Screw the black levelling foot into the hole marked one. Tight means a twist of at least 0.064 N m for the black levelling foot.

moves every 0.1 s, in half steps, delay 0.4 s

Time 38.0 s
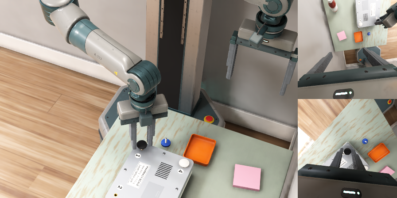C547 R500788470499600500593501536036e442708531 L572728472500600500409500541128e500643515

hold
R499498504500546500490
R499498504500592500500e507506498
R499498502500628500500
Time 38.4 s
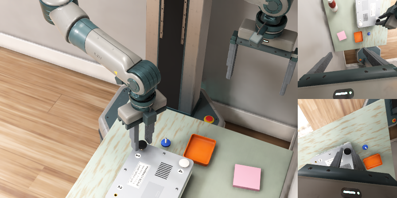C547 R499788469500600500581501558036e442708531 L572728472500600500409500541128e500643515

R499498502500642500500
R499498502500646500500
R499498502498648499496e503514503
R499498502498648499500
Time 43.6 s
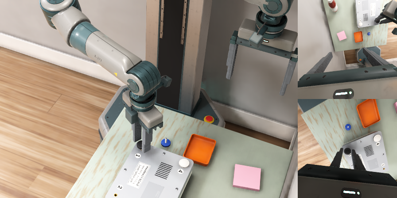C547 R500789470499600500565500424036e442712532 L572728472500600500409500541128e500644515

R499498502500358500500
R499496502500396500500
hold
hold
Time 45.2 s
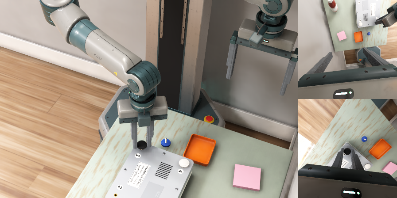C547 R500788470500600500599500514029e442709531 L572728472500600500409500541128e500644515

R499498504499644502500
R499498504499618502500
R499498504500588500500
R499498504500566500500
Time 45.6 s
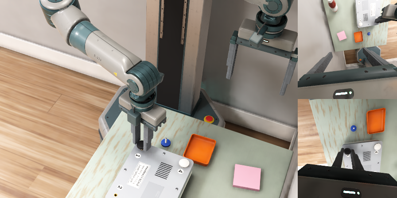C547 R500788470500600500571500429029e442711532 L572728472500600500409500541128e500643515

R499498504500554500500e504502500
R499498504500550500500
R499498504500554500500
R499498504500580500500
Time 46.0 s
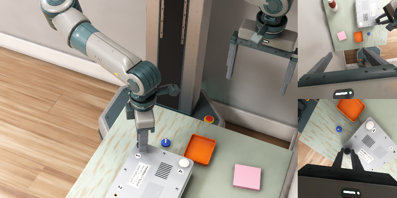C547 R500788469500600500509500400029e443714532 L572728472500600500409500540128e500643515

R499498504500610500500
R499498504500632500500
R499498504500642500500e509518504
R499498504500646500500
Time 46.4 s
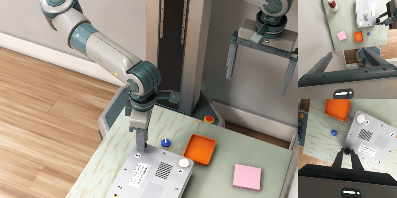C547 R500788469500600500479500402029e443714533 L572728472500600500409500541128e500644515

R499498504500648500500
R499498504500650500500
R499498504500650500500
R499498504500650500500e512522507
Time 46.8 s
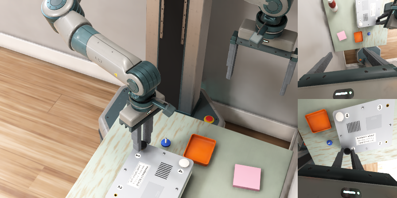C547 R500788469500600500424500436029e443717533 L572728472500600500409500541128e500644515

R499498504500648500500
R499498504500648500500
R499498504500648500500
R499498504500650500500e518526509
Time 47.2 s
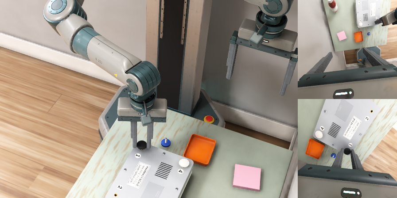C547 R500788469500600500401500513029e445721535 L572728472500600500409500541128e500644515

R499498504500650500500
R499498504500650500500
R499498504500634500500
R499498504500556500500e508506501
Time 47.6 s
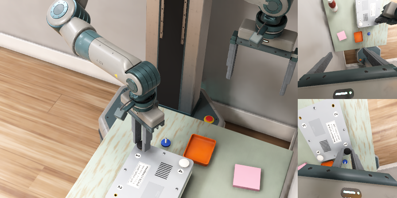C547 R500788469500600500442500582029e446725536 L572728472500600500409500541128e500643515

R499498504500468500510
R499498504500398500507
R499498502500366500500
R499496502500356500500e486466486
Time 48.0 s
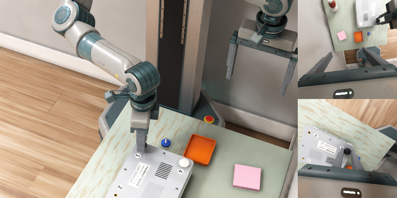C547 R500789469500600500520500598029e449730538 L572728472500600500409500540128e500643515

R501498503500352500500
R499498502500352500500
R499498504501352498500
R499496504501352498500
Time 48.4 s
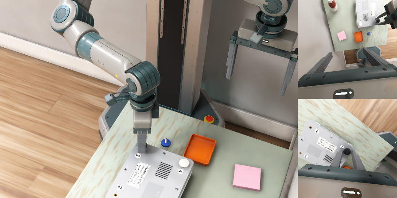C547 R499789470500600500488500599036e448728537 L572728472500600500409500541128e500644515

R499498504500352500500e491470490
R499498502500352500500
R499496502500352500500
R499498504502352501500
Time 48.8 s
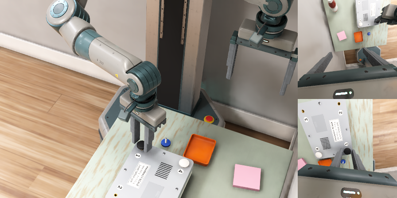C547 R500789469500600500419500559036e446724535 L572728472500600500409500541128e500644515

R499496504500350500500
R499498504500350500500e497476492
R501498503500356500500
R499496502500382500500
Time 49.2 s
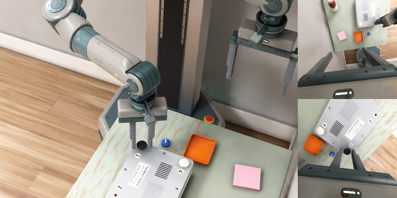C547 R500789469500600500402500480036e444719534 L572728472500600500409500541128e500643515

R499498502500412500500
R499498502500434500500
R499498504500446500500
R499496504500450500500
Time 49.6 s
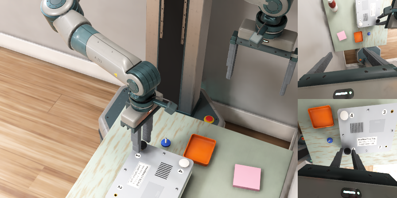C547 R500789470500600500440500420036e443716533 L572728472500600500409500541128e500644515

R499496504500446500500
R499498502500420500500
R499498502500392500500e501484496
R501498503500368500500
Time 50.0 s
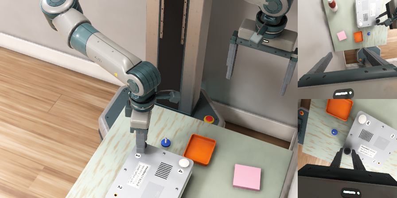C547 R500789469500600500490500400036e443714532 L572728472500600500409500541128e500644515

R499498504501358498500
R499498504501352498500
R499496504501352498500
R499496502500352500500e504484495
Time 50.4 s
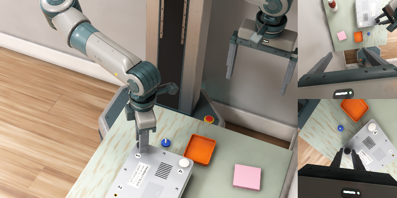C547 R499789469499600500531500405036e443713532 L572728472500600500409500541128e500644515

R499496502500352500500
R499498502500350500500
R499498502500358500500
R499498502500396500500
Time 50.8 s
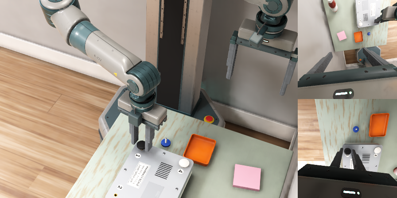C547 R500789470500600500585500447036e442710532 L572728472500600500409500541128e500643515

hold
hold
hold
hold
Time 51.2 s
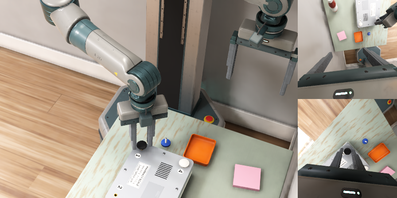C547 R499789469499600500593501536036e442708531 L572728472500600500409500541128e500644515

hold
R499498504500546500490e502500501
R499498504498592499500
R499498504498628499500
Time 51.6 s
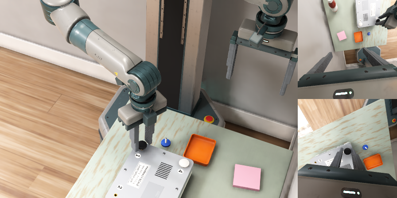C547 R500789469499600500581501558036e442708531 L572728472500600500409500541128e500643515

R499498504498642499500e501512503
R499498504500646500496
R499498504500648500500
R499498504500648500500
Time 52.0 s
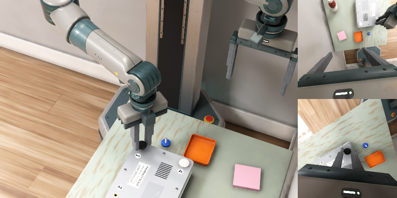C547 R500789469499600500587501549029e442708531 L572728472500600500409500541128e500644515

R499498504500650500500e506514502
R499498504500650500500
R499498504500650500500
R499498504500648500500
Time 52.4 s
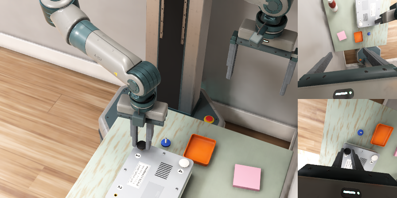C547 R500789469500600500593500464029e442710531 L572728472500600500409500541128e500643515

R499498504500648500500e507516503
R499498504500648500500
R499498504499650502500
R499498504499650502500
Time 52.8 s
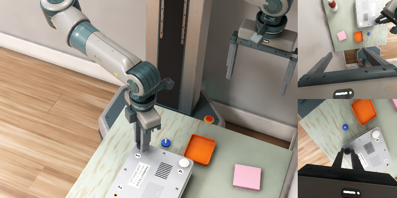C547 R500789469500600500536500407029e442712532 L572728472500600500409500541128e500644515

R499498504499650502500e509520505
R499498504500648500500
R499498504500648500500
R499498504500648500500
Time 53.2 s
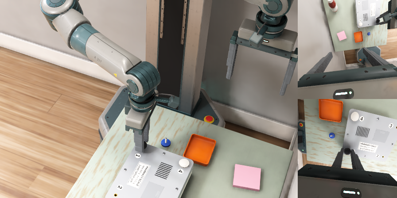C547 R500789469500600500465500406029e443715533 L572728472500600500409500541128e500643515

R499498504500648500500e511520506
R499498504500648500500
R499498504499650502500
R499498504499650502500
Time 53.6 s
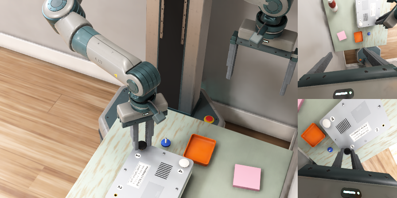C547 R500789469500600500404500472029e444719534 L572728472500600500409500541128e500644515

R499498504500650500500
R499498504500648500500e516524508
R499498504500648500500
R499498504500648500500
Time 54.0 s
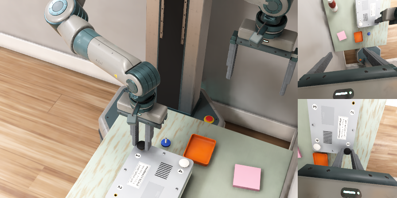C547 R500789469500600500414500551029e445723535 L572728472500600500409500541128e500643515

R499498504500634500500
R499498504500558500500e508508501
R499498504500468500510
R499498504500398500507
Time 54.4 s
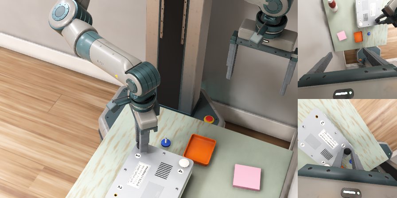C547 R500789469500600500480500598029e447727537 L572728472500600500409500541128e500643515

R499496502500366500500
R501496503500356500500e485466488
R499498502500354500500
R499496502501352498500
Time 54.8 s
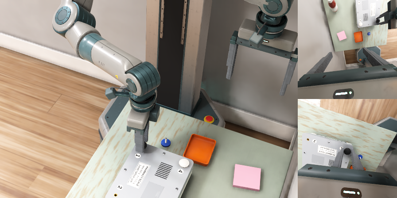C547 R499789470500600500523500597039e449730538 L572728472500600500409500541128e500644515

R499498504501352498500
R499496504501352498500
R499498504500352500500e493472491
R499496502500350500500
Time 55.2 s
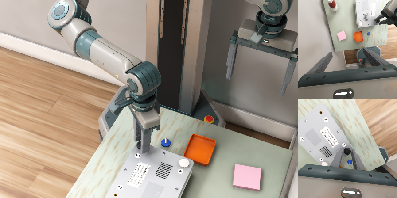C547 R500789469499600500449500586036e446725536 L572728472500600500409500541128e500644515

R499498502500350500500
R499498502500352500500
R499498504500352500500
R499498504500352500500e497474492
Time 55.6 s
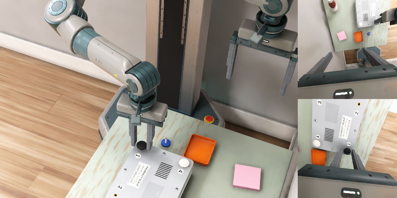C547 R500789470500600500402500522036e444721535 L572728472500600500409500541128e500644515

R500498504500350500500
R499496502500352500500
R499496502500352500500
R499496502500352500500
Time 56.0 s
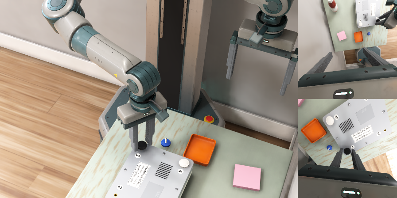C547 R499789469500600500418500443036e443718533 L572728472500600500409500540128e500644515

R499496502500350500500
R499498504500350500500e503482493
R499498504500352500500
R499498502500352500500
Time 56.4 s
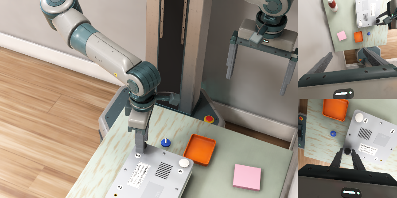C547 R500789470500600500477500403036e443714532 L572728472500600500409500541128e500644515

R499498502501352498500
R499498502501350498500e504486495
R499498504500350500500
R499498504500352500500
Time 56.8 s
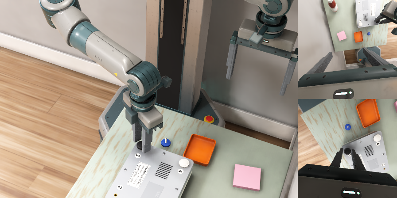C547 R500789470499600500564500424036e442711532 L572728472500600500409500541128e500644515

R499496502500360500500
R499496504500398500500
R500498504500442500500
R500498504
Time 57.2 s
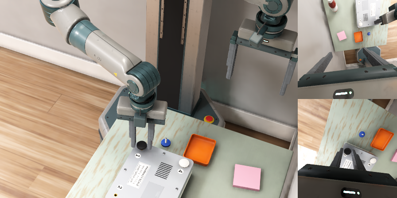C547 R499789469500600500600500496036e442709531 L572728472500600500409500541128e500644515

hold
hold
hold
R499498502500546500490e504498500
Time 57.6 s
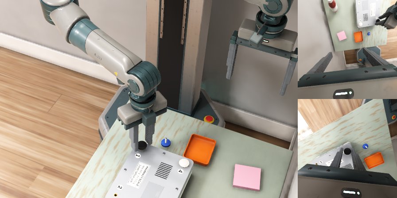C547 R499789470499600500583500555036e442708531 L572728472500600500409500541128e500644515

R499498502500592500500
R499498502500628500500
R499498502498642499500
R499498502498646499496
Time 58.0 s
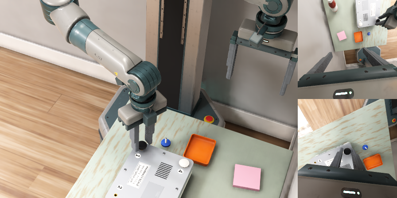C547 R500789470499600500582500558036e442708531 L572728472500600500409500541128e500644515

R499498502498648499500e504514501
R499498502500648500500
R499498502500648500500
R499498502500648500500
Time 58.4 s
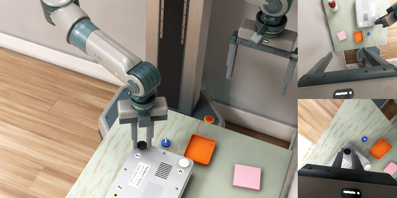C547 R500789470500600501600500504029e442709531 L572728472500600500409500541128e500644515

R499498502499650502500e504514506
R497498503499650502500
R497498503499648502500
R499498504500648500500
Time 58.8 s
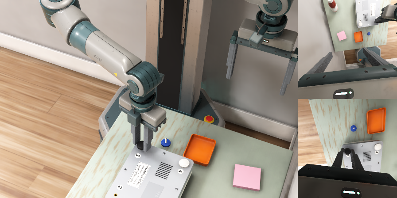C547 R500789470500600500571500429029e442711532 L572728472500600500409500541128e500644515

R499498504500648500500e505516504
R499498504500650500500
R499498504500650500500
R499498504500648500500
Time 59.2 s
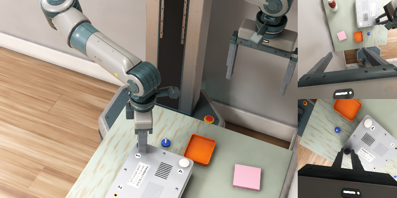C547 R500789469500600500496500400029e443714532 L572728472500600500409500540128e500644515

R499498504499648502500
R499498504499648502500e511520506
R499498504500648500500
R499498504500648500500
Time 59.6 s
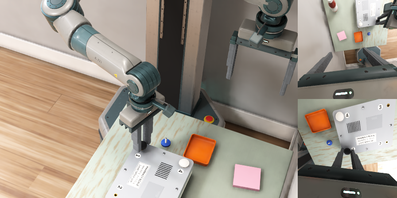C547 R500789469500600500423500436029e443717533 L572728472500600500409500541128e500644515

R499498504500648500500
R499498504500650500500e514522508
R499498504500650500500
R499498504500650500500
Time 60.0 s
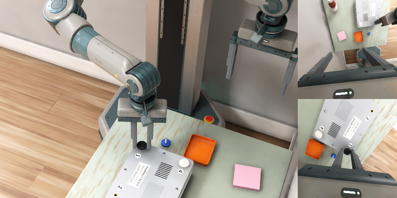C547 R500789469500600500400500502029e444720534 L572728472500600500409500541128e500644515

R499498504500648500500
R499498504500648500500e519526507
R499498504500634500500
R499498504500558500500
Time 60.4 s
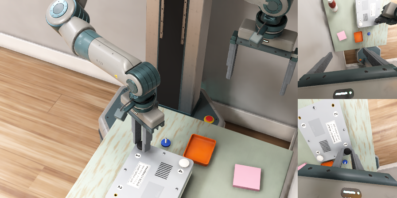C547 R500789469500600500442500582029e446724536 L572728472500600500409500541128e500643515

R499498502500468500510
R499498502500398500507
R499498502500366500500e487468489
R500498504500356500500
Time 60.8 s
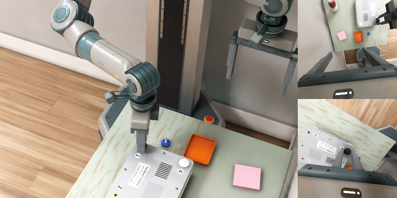C547 R500789469500600500519500598029e448729537 L572728472500600500409500540128e500644515

R499496504500352500500
R499496504500352500500
R499496504500352500500
R499498502500352500500e494468487
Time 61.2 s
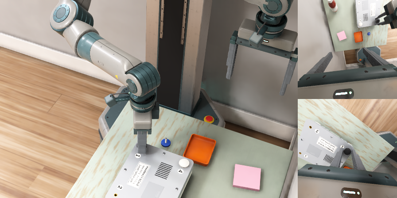C547 R500789469500600500487500599036e448727537 L572728472500600500409500541128e500644515

R499498504503352499500
R499496502502350501500
R499498504500350500500
R499496502500350500500
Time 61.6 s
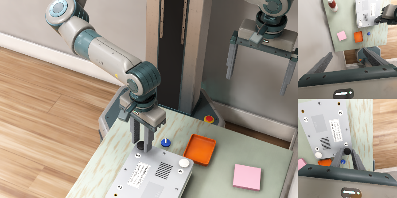C547 R500789469499600500425500566036e445723535 L572728472500600500409500541128e500644515

R499498504500352500500
R501498503500352500500e499474491
R500498504500352500500
R499496502500352500500
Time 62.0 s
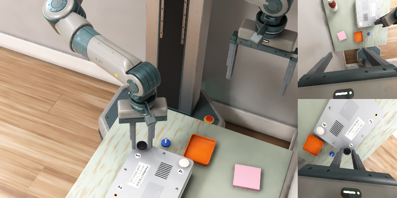C547 R500789469499600500402499479036e444718534 L572728472500600500409500540128e500643515

R499498504502352501500
R499496502500352500500
R499498502500350500500
R499498504501350498500e500484496
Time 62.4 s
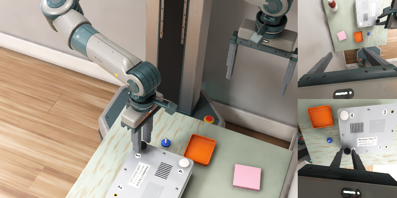C547 R500789469500600500449500414036e443715533 L572728472500600500409500541128e500644515

R499498504500352500500
R499496502500352500500
R499496502500352500500
R499498502500352500500e504486495
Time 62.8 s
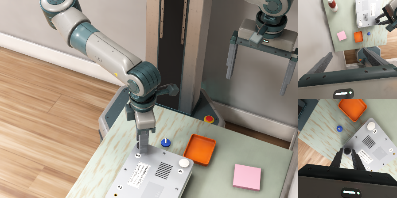C547 R500789469500600500528500404036e443712532 L572728472500600500409500541128e500644515

R499498504500352500500
R499498504500350500500
R499496502501358498500
R499498504501396498500
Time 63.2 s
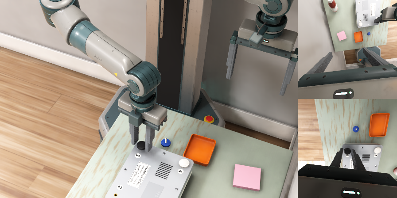C547 R500789469500600500590500456036e442710531 L572728472500600500409500541128e500644515

hold
R499498504500476500500
hold
hold
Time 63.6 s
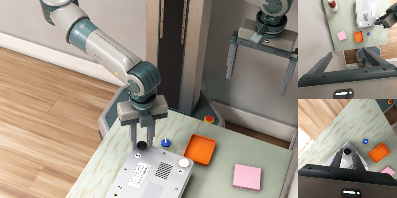C547 R500789469500600500593501536036e442708531 L572728472500600500409500541128e500644515

hold
hold
R499498502500546500490e504502501
R499498502500592500500
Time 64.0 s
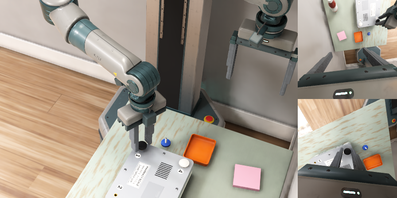C547 R499789470500600500581500559036e442708531 L572728472500600500409500541128e500644515

R499498502500630500500
R499498502500644500500e503510503
R499498502500648500496
R499498502497648501500
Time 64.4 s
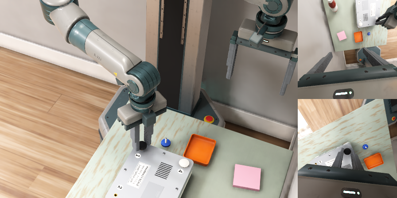C547 R500789470500600500587500549029e442708531 L572728472500600500409500541128e500644515

R499498502499648502500
R499498502499648502500e505512504
R499498502500650500500
R499498502500650500500
